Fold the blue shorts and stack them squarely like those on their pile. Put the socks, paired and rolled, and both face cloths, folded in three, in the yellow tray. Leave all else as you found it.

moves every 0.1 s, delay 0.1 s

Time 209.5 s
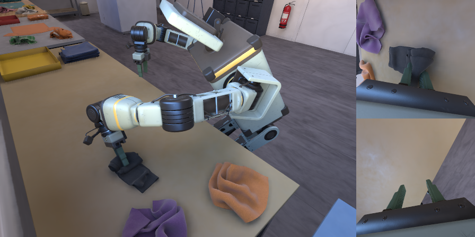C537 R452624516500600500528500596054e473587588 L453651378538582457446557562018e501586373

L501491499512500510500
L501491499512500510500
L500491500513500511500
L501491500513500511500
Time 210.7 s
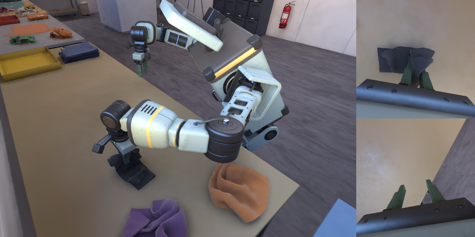C537 R452624516500600500528500596054e473587588 L454642377491599510435486575018e532588348

L502499497514501511500
L502499497514501511500
L502500498513500511500
L502500498512500510500
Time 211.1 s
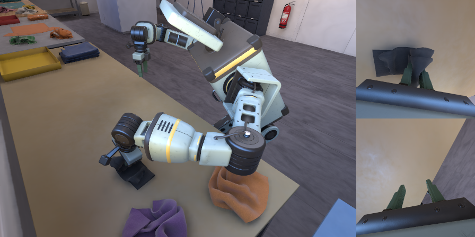C537 R452624516500600500528500596054e473587588 L455642375474592530441460570018e544593343

L502501497512500510500
L502502497512500510500
L502503497511500510500
L502503498511500509500
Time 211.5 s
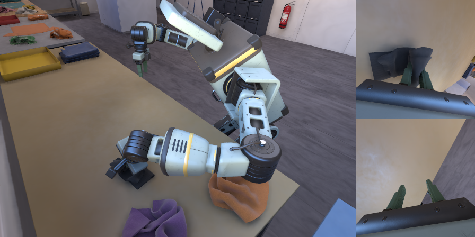C537 R452624516500600500528500596054e473587588 L456642374461580546448440561018e553597340

L502502498511501509500
L502502497511501510500
L502502497511500510500
L501502498511500509500
